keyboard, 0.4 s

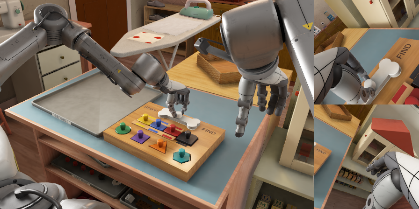R 202 319 500, 0 100 0, 71 0 70, 104, tips 9 -10 133, 25 112 135, 7 113 135, -11 113 131. L 82 540 874, 5 100 4, -83 6 -55, 6, tips 16 -36 133, 17 -67 135, 7 -48 69, -11 -46 61. Camera 611, 0 50 87, 100 -1 0

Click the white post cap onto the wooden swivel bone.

L> r1 w1 x6 index 0 0 1 middle 0 0 -1
